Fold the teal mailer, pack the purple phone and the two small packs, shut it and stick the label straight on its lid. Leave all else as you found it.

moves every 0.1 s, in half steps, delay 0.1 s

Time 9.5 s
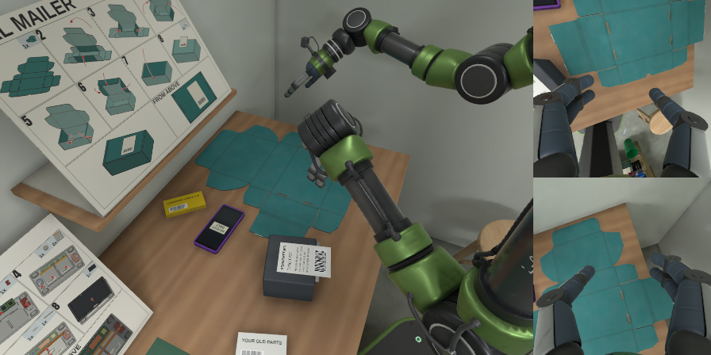C544 R522637486451582531559505580077t500452646i512547647m488547647e614589415 L536636396498594533567477570077t500547646i512454647m488454647e568613296

R500552498e498552502 L500552498e498554504
R500552498e498552502 L500552498e498554504
R500550498e498552502 L500552498e498554504
R502552498e498552502 L502554500e498554504
R502552498e498552502 L502552500e498554504
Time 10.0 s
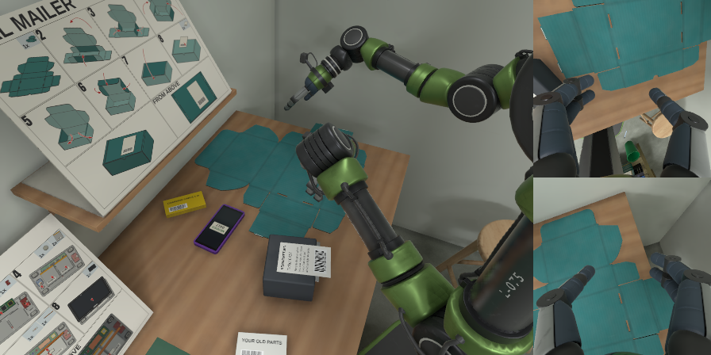C544 R521648486451582531559505580077t500452646i512547647m488547647e614600415 L536647396498594533567477570077t500547646i512454647m488454647e568625296

R502548498e498552502 L502548498e498554504
R502540498e498552502 L500540498e495554505
R500528498e498540502 L500530498e497544506
R500518498e498524502 L500518498e497528506
hold
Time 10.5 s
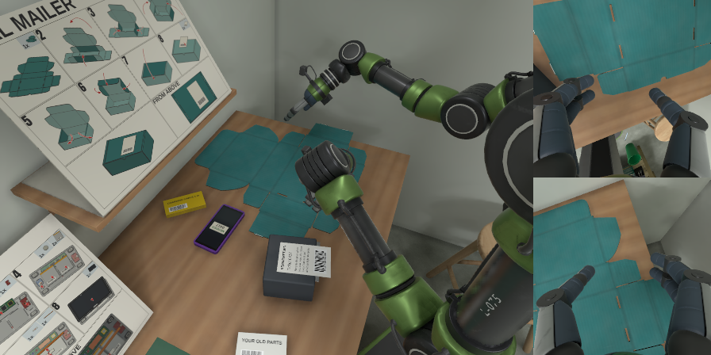C544 R522657486451582531559504580077t500452646i512547647m488547647e614611415 L536656396498594533567477570077t500547646i512454647m488454647e568636296

hold
hold
R500544500 L502546500
R498586502 L502588502
R500610502 L502608502
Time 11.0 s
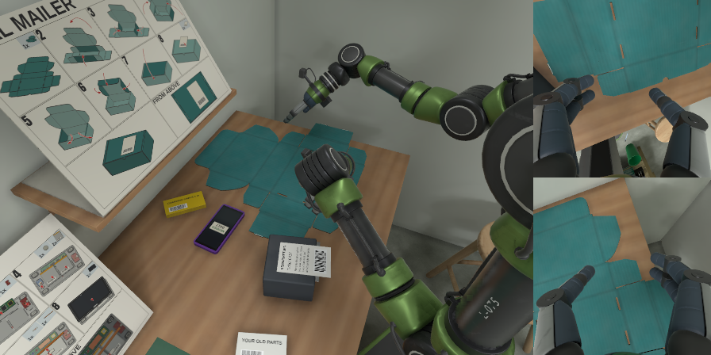C544 R521661486451582531559505580077t500452646i512547647m488547647e614612415 L536660396498594533567477570077t500547646i512454647m488454647e568637296

R500600502502500500500 L502598502500498500500
R502580498 L500578502
R502560496 L502562500
R503538494 L500538500
hold
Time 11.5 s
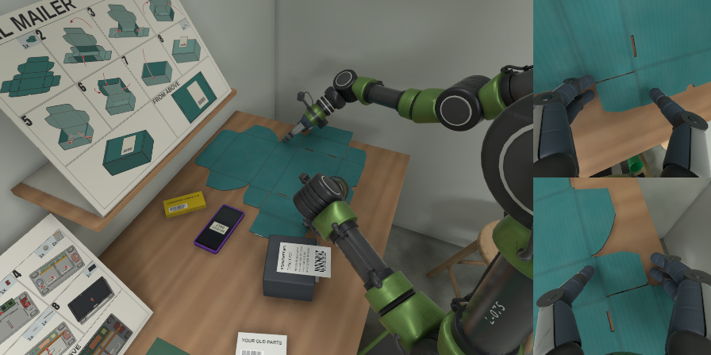C544 R521680486451581532559504580077t500452646i512547647m488547647e611608419 L536678397498594533567477571077t500547646i512454647m488454646e570637293

hold
Lm500498501
Lm500497501
hold
R505508491 L501508504
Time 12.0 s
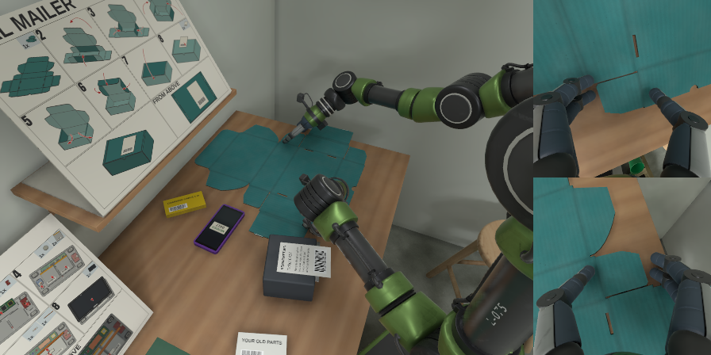C544 R521680486452581533559503580077t500452646i512547647m488547646e610607419 L535678397497595532567478571076t500547646i512454647m488455646e570637293

R508504481 L496504516m500496502
R532502472490502499500 L494504513502504498500
R569500466481508494500 L492504503502508500500m500496502
R599498466473512491500 L490506487502514500500
R615498468468514486500 L484506482502516502500
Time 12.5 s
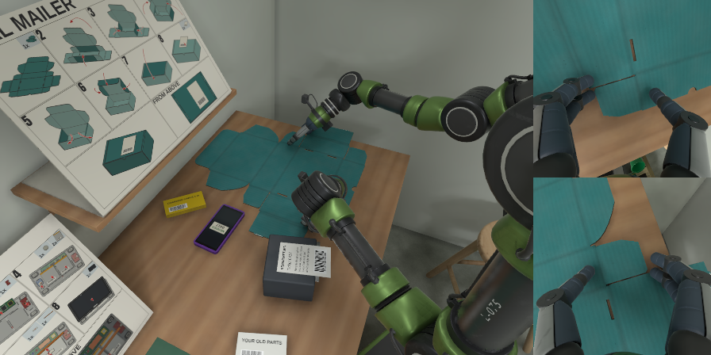C544 R527679483454583530561505579077t500452646i512547647m488547647e614613415 L534678398497595531569479570076t500547646i512454647m488455647e569637295

R613498468468516486500 L476506485500518502500m500493501
R605500469466516484500 L469506494500518502500
R593500469466516484500 L459506503498516502500m500490500
R582502472466516484500 L452506512498516502500m500489500
R564502476472514486500 L456506515500514502500m500489500
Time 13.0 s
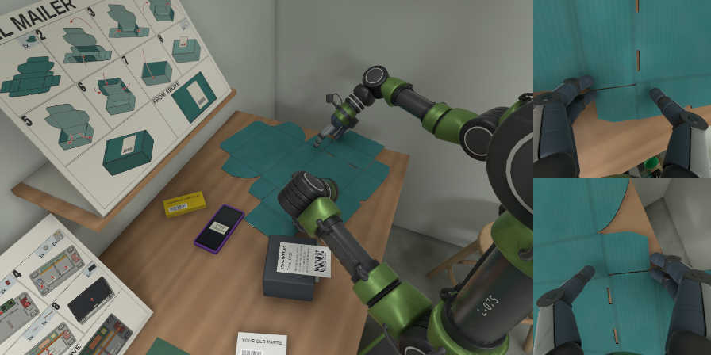C544 R548679477465593515570515570077t500452646i512547647m488547647e626622409 L529679397499595530577481561075t500547646i512454647m488456647e567637298

R540504485 Lm500489500
R521502497 L486506498m500490500
R511502509 L494504485m500490500
R506494515 L497496479
R504476515m500504501 L499480480m500490500
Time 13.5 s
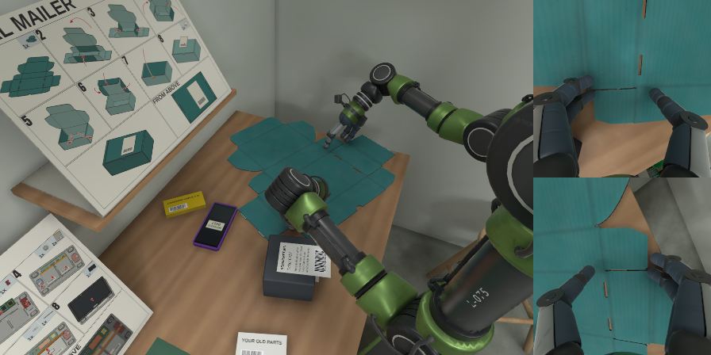C544 R555679475471595507574518565075t500452646i512547647m488543647e629623409 L524679397500595530580482558077t500547646i512454647m488454647e563637303

R503466510m500505501 L500470486
R501464504m500502500 L499466492m500499500
R502476500m500500499 L501476496500500500500m500506500
R502486498 Lm500508500
hold
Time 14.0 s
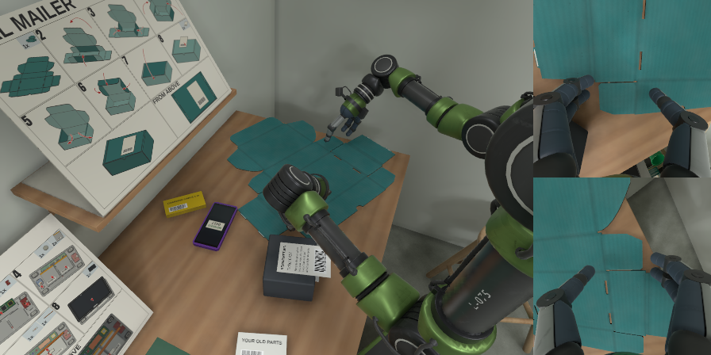C544 R555674477471595507574518565078t500452646i512547647m488547647e628622410 L524674395500595530580481557080t500547646i512454647m488448647e564637302

hold
L500498498
hold
R505500495498500500500t500503499i500496499m500495499 L502500502498500500500t500497498i500504498m500504499
R521500476494500501500t500511488i500489488m500488488 L507506525492498501500t500489488i500512488m500512489
R540500457490498501500i500488487m500488487 L514512550482498502500t500488487i500512487m500512488
R556500443486498502500t500512486i500488486m500488487 L521516571475496503500t500488486i500511486m500512486
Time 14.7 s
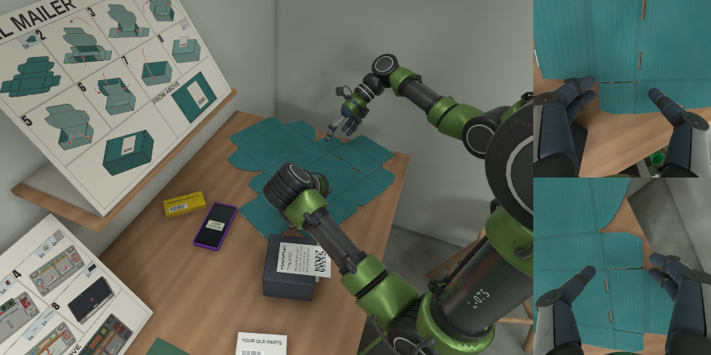C544 R556673477471595506574519565069t500456644i512542645m488542644e629623410 L524674396500596529580482558069t500544643i512459644m488457645e563637303

R560500437484496502500t500504498i500501500m500501500 L524518578473496503500t500497498i500499500m500500499
R563502435484496502500t500508498i500496499m500496499 L524518578473496503500t500493498i500504499m500504499
R563502433484496500500t500503497i500497497m500497497 L522520577473496503500t500499499i500499500m500500499
R563500433484498500500i500497495m500497495 L521520575473496503500t500494496i500506496m500506496
R561500433484498500500i500498497m500498497 L521522571475496503500t500490495i500508496m500509496
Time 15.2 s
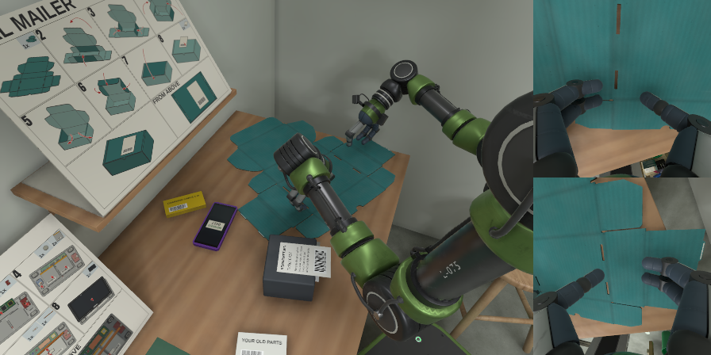C544 R568674464469595495572527564045t500469633i512531634m488531634e637629401 L528678411498599510578495562046t500531632i512468634m488468635e556635319

R561500433484496500500t500504497i500497498m500497498 L517522555482496502500t500501498i500500497m500500497
R561504433484496500500t500501500i500499500m500499500 L512522536488498500500t500499499i500501498m500502498
R558510437484496500500i500499500 L506522517494498501500t500505501i500498500m500498500
R554522442486498500500 L503522506m500499500
R545538451490498501500t500499500 L502524502
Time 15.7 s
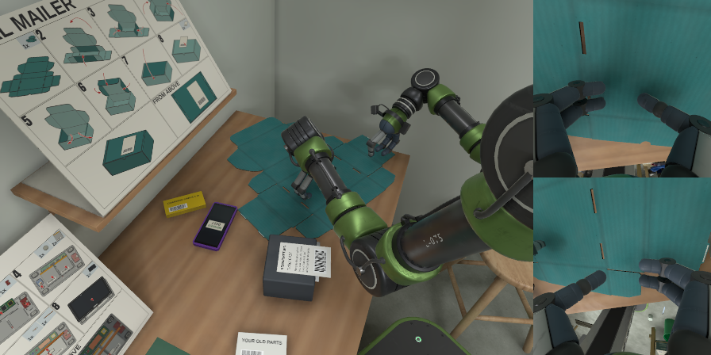C544 R581674450469594484571534562041t500471629i512529631m488529631e644634390 L531683422497600497577505564039t500528629i512472630m488472630e552631332

R535552462492498501500 L500522500
R521548474 L498520498
R508534487 Lt500503502
R495516491 Lt500504503
R489506493 Lt500505504
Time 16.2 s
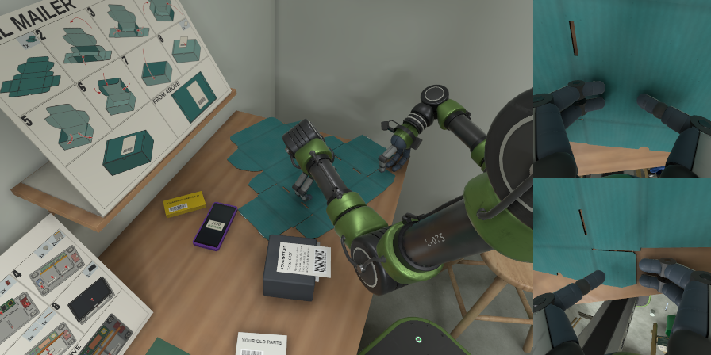C544 R588683443469593478570538561042t500470629i512529631m488529631e647635385 L532685423497600498577504564039t500527627i512471631m488471631e552631333

R483504488
R483504488 Lt500506505
R487496488 Lt500507505
R491488493 Lt500507506
R491476493 Lt500508506
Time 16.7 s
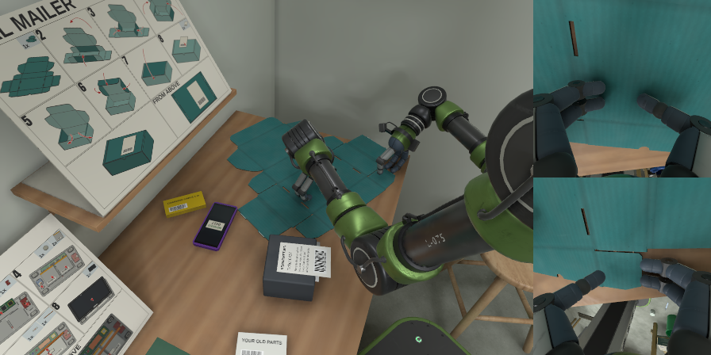C544 R586683441470593479571537561043t500470629i512531631m488530630e647635384 L532685423497600498577503564039t500527627i512471631m488471631e552631333

R491466493i500497499m500497500 L499516496t500509506
R487458488i500496498 Lt500510506
R482456486i500495498m500495499 Lt500511506
R478458481i500494498m500494499
R474462479i500493498m500493499 Lt500512507
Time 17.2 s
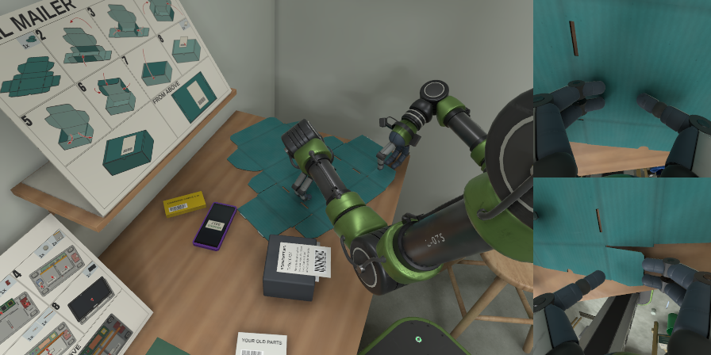C544 R585676440470593479570537561045t500470629i512532631m488533631e647635383 L532685423497600498577503564039t500527628i512471631m488471631e552631333

R473470478 Lt500513507
R474478479i500494499m500493500
R480490483 Lt500514506
Lt500514506
Ri500499501m500499502 Lt500514506
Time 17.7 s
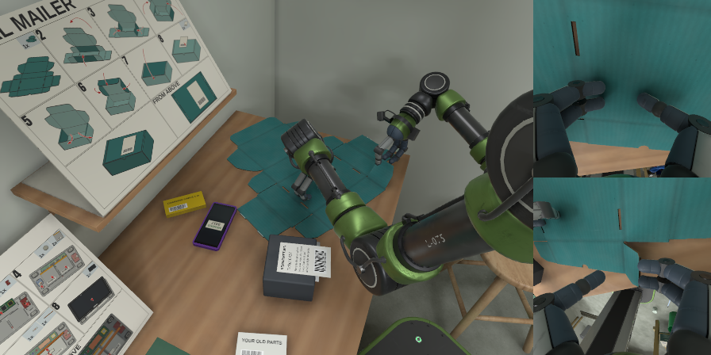C544 R581670437470593479570537561039t500470629i512526629m488526629e646635383 L532685423497600498577503564040t500528629i512471631m488471631e552631333

Rm500500503 Lt500515506
Ri500502502m500502504
Ri500503502m500503504 Lt500516505
R505510505500500500500i500504503
R522516519502500496500i500504503m500504505 Lt500516505
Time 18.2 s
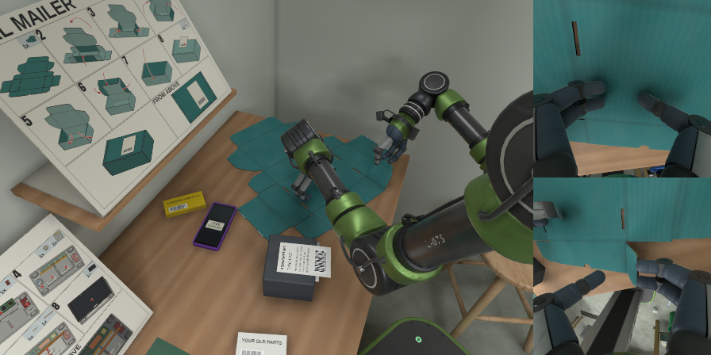C544 R580669437470593479570537561038t500470629i512525629m488525629e646636383 L531685423498600499577503564040t500528629i512471631m488471631e552631333

R536532531i500504502m500504504 Lt500516505
R544552538502502496500i500503501m500503503 Lt500516505
R538564531500502500500i500501500m500501500 Lt500516505
R522566519498500504500i500500499m500500498
R496554498m500499498 Lt500516505
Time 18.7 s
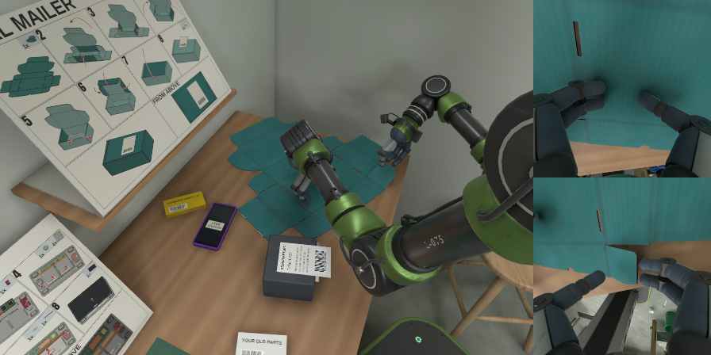C544 R586676442471594480571535561043t500470629i512530632m488530633e647635384 L531685423498600499577503564041t500530629i512471631m488471631e552631333

R467534474498500504500m500499498
R454504462
R458468464
R463446471 Lt500516505
R464436469 Lt500516505
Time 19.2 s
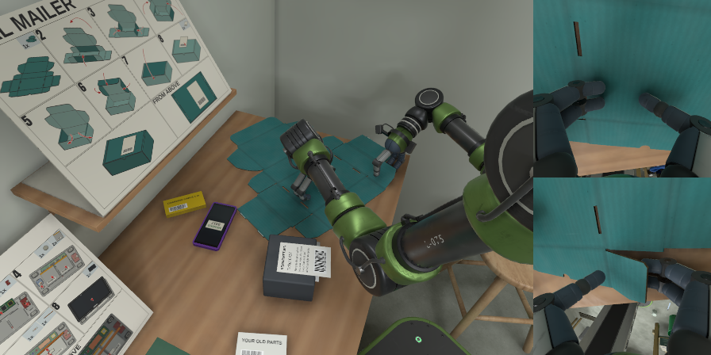C544 R582682438470593479570537561042t500470629i512529631m488529631e647636382 L531685423498600499577503564042t500530629i512471631m488471631e552631333

R454446462
R445460455
R440482450i500499500
R438502448
R442522452
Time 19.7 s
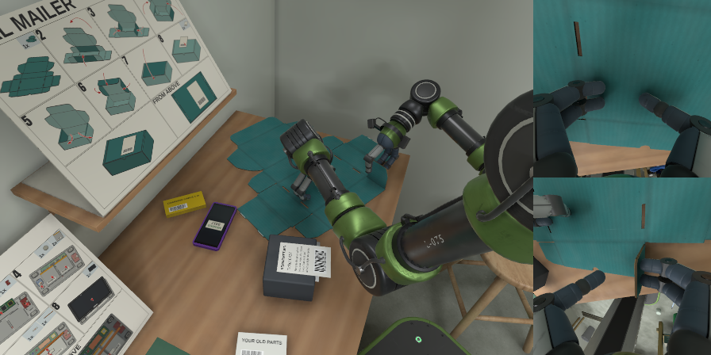C544 R572672430470593479571537560042t500470629i512530631m488530631e646636380 L531685423498600499577503564042t500530629i512471631m488471631e552631333

R449536457 Lt500516505
R462544469
R474544479
R486522496m500499500
R498486516 Lt500516505
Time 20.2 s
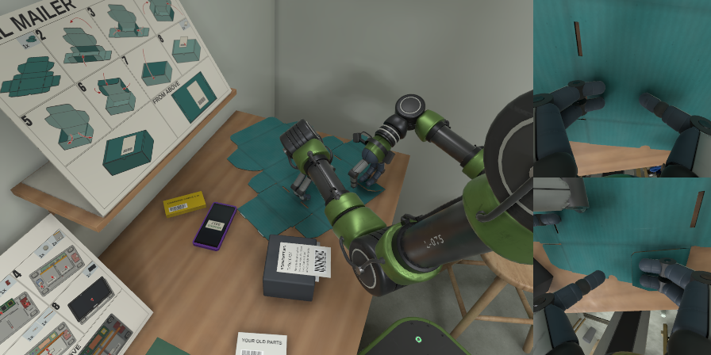C544 R562678422470593478570537560042t500470629i512529631m488529631e645636377 L531685423498600499577503564042t500530629i512471631m488471631e552631333

R506458545m500499500
R512448576
R515460603
R519476621
R519490607
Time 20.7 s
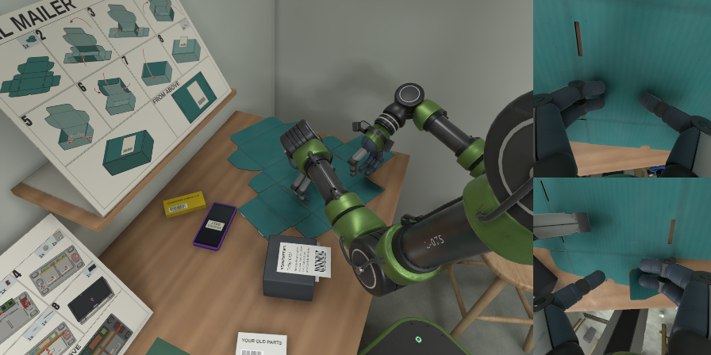C544 R563672431469593479570537560041t500470629i512529631m488528631e642635384 L531685423498600499577503564042t500530629i512471631m488471631e552631333

R513496570m500501500
hold
R503500508
hold
hold
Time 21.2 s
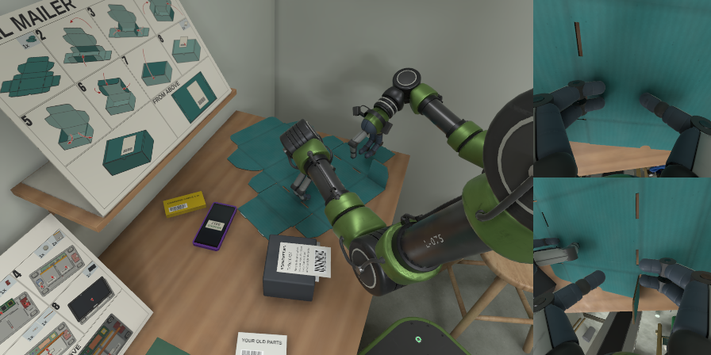C544 R565671445469593478570538560042t500470629i512529631m488529631e638632394 L531685423498600499577502564043t500531629i512471631m488471631e552631333

Lt500515505
hold
R500502502
R498504504 Lt500514505
hold
hold
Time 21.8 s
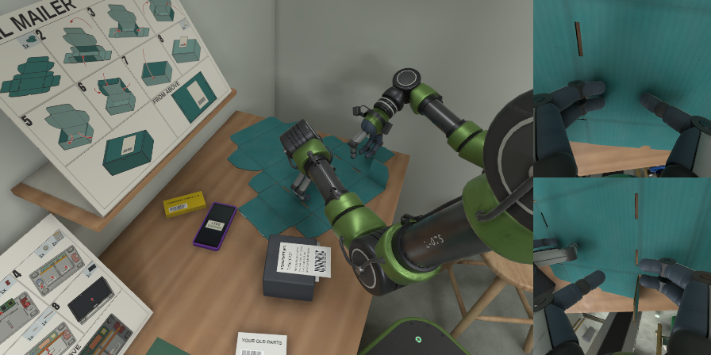C544 R565671446469593479570537560042t500470629i512529631m488529631e638632394 L531685423498600499577502564043t500531629i512471631m488471631e552631333

hold
R491502541504500502500
R480506580507500507500
R471508615511500509500
R468510623511500509500 Lt500513505
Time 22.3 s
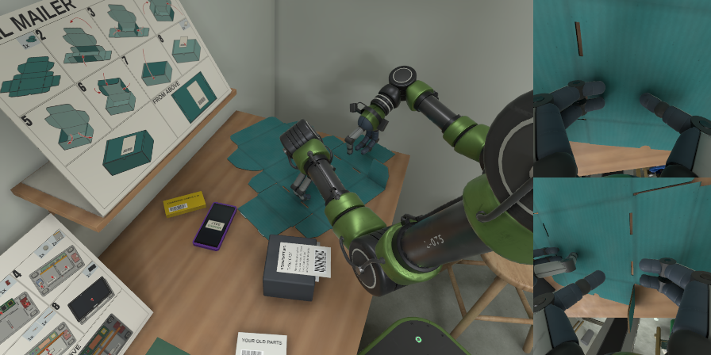C544 R563672453467592480570538561042t500470629i512529631m488529631e636630398 L531685423498600499577503564043t500531629i512471631m488471631e552631333

R468508625511500509500
R470512621511500507500
R475534602509500507500
R478560576507500505500
R486562545 Lt500513506
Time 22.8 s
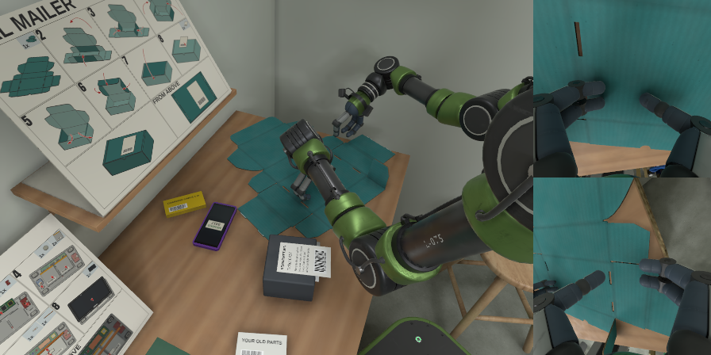C544 R556676478462591486567538564042t500470629i512529631m488529631e628616419 L531685423498600499577503564042t500531629i512471631m488471631e552631333

R493546521
R494524503
R491510493
R486506486
R486506484
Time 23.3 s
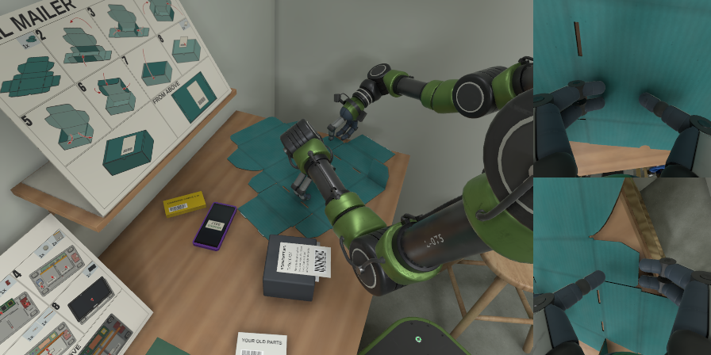C544 R554683482461591488567537565041t500470629i512529631m488528630e624607428 L531684423498600499577503564042t500530630i512471631m488471631e552631333

R488500486500500500500m500501502 Lt500513505
R491494489
R493482489 Lt500514505
R491472491m500496501
R489462489m500494500
